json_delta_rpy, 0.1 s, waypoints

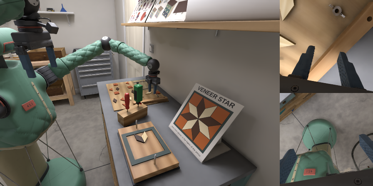R 429 -204 410, 0 0 -100, 0 -100 0, 110. L 860 281 85, 0 0 -100, 69 -72 1, 41. Camera 783 -667 553, -2 89 -45, 100 2 0

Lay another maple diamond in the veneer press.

{"right": {"position": {"x": -0.2, "y": 0.0, "z": 0.2}, "rotation": {"roll": 0.0, "pitch": -0.1, "yaw": 0.0}}, "left": {"position": {"x": -20.8, "y": 92.4, "z": -15.5}, "rotation": {"roll": 0.2, "pitch": 0.1, "yaw": 11.8}}}
